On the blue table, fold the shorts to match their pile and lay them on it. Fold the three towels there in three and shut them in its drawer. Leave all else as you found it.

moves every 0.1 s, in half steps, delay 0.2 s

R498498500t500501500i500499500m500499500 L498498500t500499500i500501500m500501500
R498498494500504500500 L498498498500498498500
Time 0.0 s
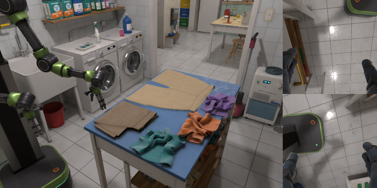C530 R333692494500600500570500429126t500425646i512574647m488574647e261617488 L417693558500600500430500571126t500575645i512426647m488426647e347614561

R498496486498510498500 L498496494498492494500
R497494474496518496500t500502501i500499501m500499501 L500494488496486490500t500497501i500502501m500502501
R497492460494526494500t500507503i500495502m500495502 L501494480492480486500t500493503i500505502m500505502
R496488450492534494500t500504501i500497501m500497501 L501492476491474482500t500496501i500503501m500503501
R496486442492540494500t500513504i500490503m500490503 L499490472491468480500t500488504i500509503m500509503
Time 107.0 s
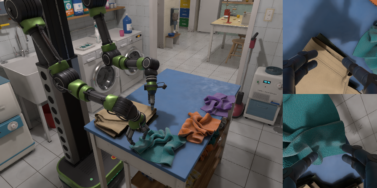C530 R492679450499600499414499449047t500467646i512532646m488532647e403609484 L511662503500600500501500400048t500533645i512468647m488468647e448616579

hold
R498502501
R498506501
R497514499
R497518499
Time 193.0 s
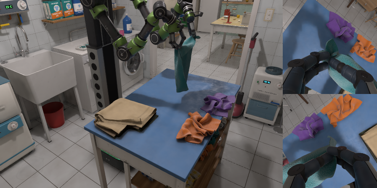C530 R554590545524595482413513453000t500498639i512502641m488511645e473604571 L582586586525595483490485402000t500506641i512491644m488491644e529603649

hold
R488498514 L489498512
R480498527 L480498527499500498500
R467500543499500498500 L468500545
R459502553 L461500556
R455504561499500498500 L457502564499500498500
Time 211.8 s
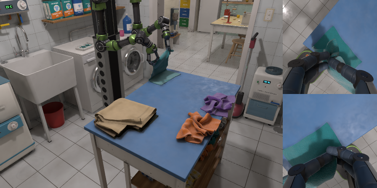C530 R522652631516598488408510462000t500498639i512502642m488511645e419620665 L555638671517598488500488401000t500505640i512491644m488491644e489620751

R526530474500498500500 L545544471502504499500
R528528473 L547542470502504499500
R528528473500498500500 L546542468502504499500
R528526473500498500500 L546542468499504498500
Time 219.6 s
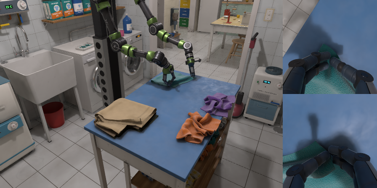C530 R549682606510599492407507463006t500488644i512511645m488511646e453614646 L603683642521597485487488402006t500512644i512489645m488489646e529603719

Rm500501500 Lm500499500
Rt500498500i500503500m500503500 Lt500502500i500497500m500497500
hold
R500496500t500498500 L498496501
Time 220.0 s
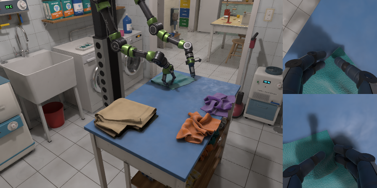C530 R549682606510599492407506463016t500483646i512516647m488516646e453614646 L603683642521597485487488402016t500518646i512484647m488484647e529603719

hold
Rt500497500i500503500m500503500 Lt500503500i500497500m500497500
Li500497500
L497496502
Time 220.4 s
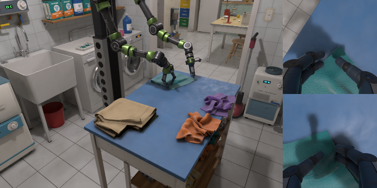C530 R549682605510599492408506463021t500480646i512519647m488519646e453614646 L603683642521597485487488402021t500520646i512482647m488481647e529603719

hold
R498496501t500497500i500503500m500503500 Lt500503500i500497500m500497500
R498494501500502500500 L497496502500498500500
R500490500t500496500i500504500m500503500 L497492502501496502500t500503500i500496500m500497500
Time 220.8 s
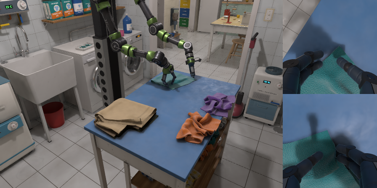C530 R549682605510599492408506463027t500477646i512522647m488522646e453614646 L603683642521597485487488402027t500523646i512479647m488478647e529603719

R500484500503504500500t500496500i500504500m500503500 L495484503501492504500t500503500i500496500m500496500
R501476502504506502500i500504500m500504500 L493476505501490504500t500503500
R500468500504508502500t500496500i500504500m500504500 L492468506502490506500t500504500i500496500m500496500
R500464503502508503500i500504500m500504500 L487464506502490506500
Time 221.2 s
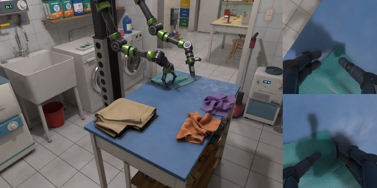C530 R550680605510599492407506464035t500473646i512526647m488525646e453614646 L602681642520597486490488401035t500526646i512475647m488474647e529603719

R498464501502508503500t500496500i500504500m500505500 L486462508502488506500t500505500i500495500m500495500
R500466503502510503500t500497500i500503500 L484466509502486506500t500503500i500497500m500497500
R500470503505512504500t500495500i500505500m500505500 L481470511501484509500t500505500i500495500m500495500
R502472506505516504500m500503500 L479472512502482510500t500503500
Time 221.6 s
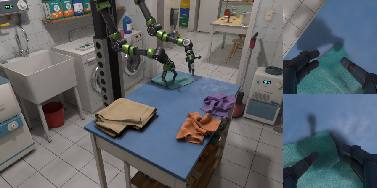C530 R550675605508599494405505468044t500469646i512530647m488531647e453614646 L601676643518598488497488401044t500531646i512470647m488470647e526605721

R500476510505518507500t500495500i500505500m500505500 L471476515502480510500t500505500i500494500m500495500
R500476514505520507500 L468476517504478509500t500503500i500497500
R499478520505520507500t500495500i500505500m500505500 L463476521504478509500t500506500i500495500m500494500
R499480523506520505500 L460478523505478511500t500504500m500496500
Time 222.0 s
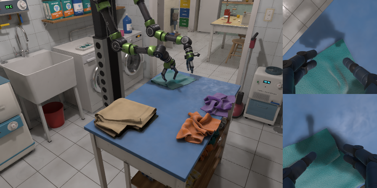C530 R550671606505600496403503477054t500464646i512535647m488535646e454614646 L597672645513599491508490401053t500536646i512465647m488465647e523607723

R499482523503518505500t500495500i500505500m500504500 L459480521504480509500t500505500i500495500m500495500
R499486523503516505500m500504500 L460484520504482509500
R498490518503512505500t500497500i500503500 L467486516503486508500t500503500i500497500m500497500
R499492513502510503500 L475490513502488506500
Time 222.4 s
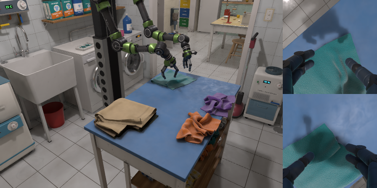C530 R550668610501600498401500489065t500458646i512541647m488540646e454614648 L590668649508600495522493403065t500542646i512460647m488460647e517611727

R499494508
L492496506
hold
hold
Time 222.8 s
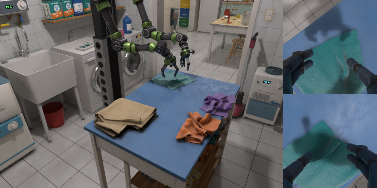C530 R550667612499600499400499493068t500457646i512542647m488542646e454614648 L587667650506600496527494404067t500543646i512459647m488458647e515612728

hold
R495502493501496502500 L491504501501498502500
R494506485500492503500 L485512503502494503500t500501500i500499500m500499500
R492512471499486506500 L473522504505490504500
R489518464499482508500 L468530503506488505500i500498500
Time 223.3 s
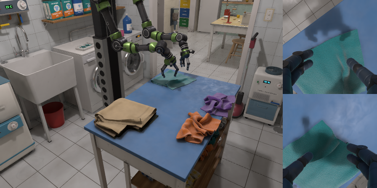C530 R549667611498600500400498492068t500457646i512542647m488542646e455614648 L586668650505600497528495404068t500543646i512458647m488458647e514612728

R489524459500478510500 L463536504507486507500
R487532460498476511500 L466540504509482509500t500501500m500499500
R490536468498474511500 L473542504510482508500
R492540479498476511500 L481544504510482508500
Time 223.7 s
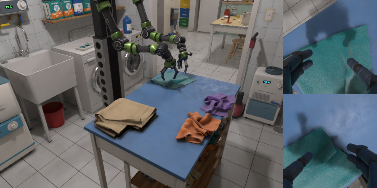C530 R548671605493600499402493481068t500457646i512542647m488542646e458611644 L581673651501600501536500407070t500544646i512457647m488457647e512613728

R496544488 L490544502506488505500
R499548496500490503500 L494542502
R499548498 L498538501
R498544501 L498532501
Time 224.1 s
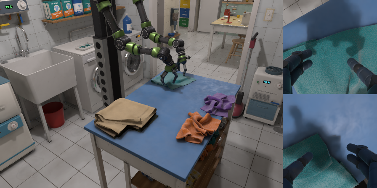C530 R547678601489599497405488470068t500457646i512542647m488542646e462609641 L579681651497600505543506410070t500544646i512457647m488457647e513612726

R498536501 L498524501
R500526500 L498516501
R500514500
L498504501
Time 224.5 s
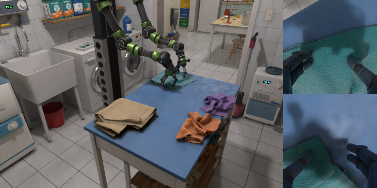C530 R547685601489599497406488469068t500457646i512542647m488542646e463608640 L579686651497600505543506410070t500545646i512457647m488457647e514612726

Rt500499500
hold
hold
R500504497t500498500 Lm500499500
R505504494 Li500500499m500499499
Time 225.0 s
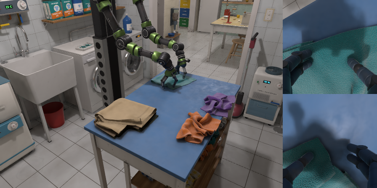C530 R548685601490599497405489469067t500458645i512542647m488542646e464608640 L579686651498600505543505410071t500545646i512456647m488457647e514612726

R512504489
R519504485
R523504481t500497500 Lm500499500
R527504479
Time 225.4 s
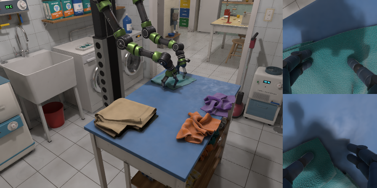C530 R549686600490599497406489469067t500458645i512542647m488542646e466607638 L579686651498600505543505410071t500545646i512456646m488456646e514612726

R528504478
R528504478t500496501 Li500500501
R530504477
R530504477 Lm500500501
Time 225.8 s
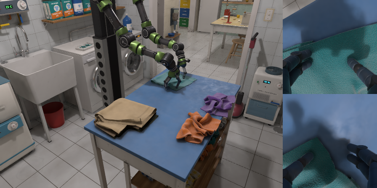C530 R554686596490599497406489469067t500457645i512542647m488542646e473601634 L579686651498600505543505410071t500544646i512456646m488456646e514612726

R530504477 Lt500501499
R526504477
R519494482
R512484489 Lt500501500
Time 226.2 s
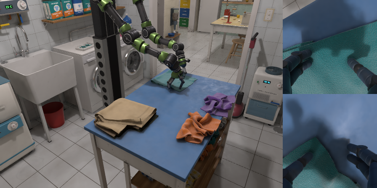C530 R559685593490599497406489469068t500457645i512542647m488542646e479596630 L579686651498600505543505410071t500545645i512456647m488456647e514612726

R507474495
R502468499
R498470501498502501500t500501500 Lt500501501i500501500
R497478502t500502500
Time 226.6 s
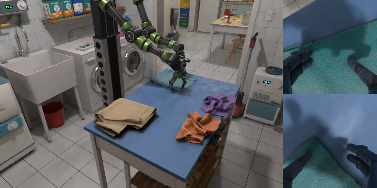C530 R562683591489599497406489469070t500454646i512542647m488542646e483591628 L579686651497600505543506410072t500545645i512456647m488456647e514612726

R498486501 Lt500500501
hold
hold
hold
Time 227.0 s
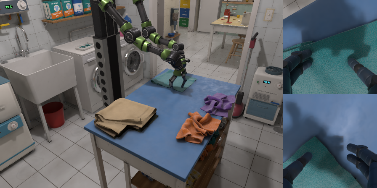C530 R562680591489599496405488470069t500456646i512542647m488542646e481593629 L579686651498600505543505410072t500545646i512456647m488456647e514612726

R497498502
Lm500500499
hold
R497498507
R496496512500504500500
